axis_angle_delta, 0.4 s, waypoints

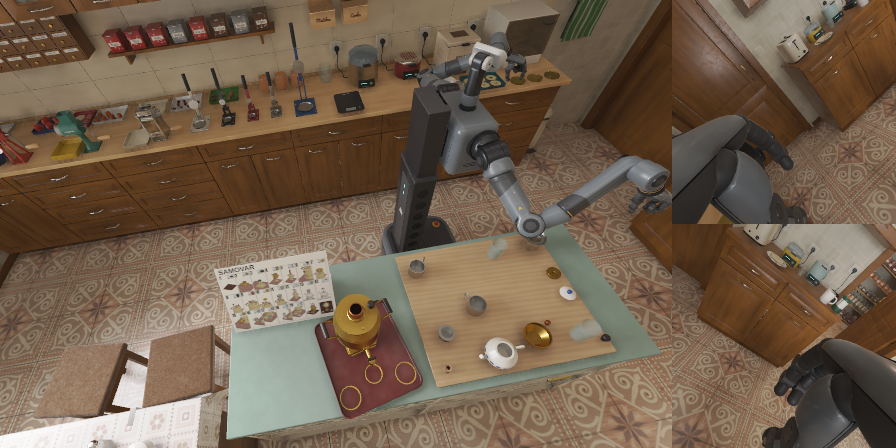R 527 -507 297, 3 -3 -100, 99 -16 4, 34, tips 17 22 123, 26 72 125, 6 72 125, -13 40 66. L 501 369 346, 18 -3 -98, -97 17 -18, 24, tips 16 -19 124, 26 -74 125, 6 -44 75, -13 -40 67. Base. Camera -608 -1037 1238, 4 60 -80, 98 -17 -8

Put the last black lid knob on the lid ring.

right position: -7.2 -12.1 -7.2; rotation: 0.03 0.03 -1.00 23.8; gripper: 3.4; thumb: 0.0 0.0 0.0; index: 0.0 0.0 0.0; middle: 0.0 0.0 0.0; ring: 0.0 0.0 0.0
left position: 0.0 0.0 0.0; gripper: 2.4; thumb: 0.0 0.0 0.0; index: 0.0 0.0 0.0; middle: 0.0 0.0 0.0; ring: 0.0 0.0 0.1
base: 0.0 0.0 0.0
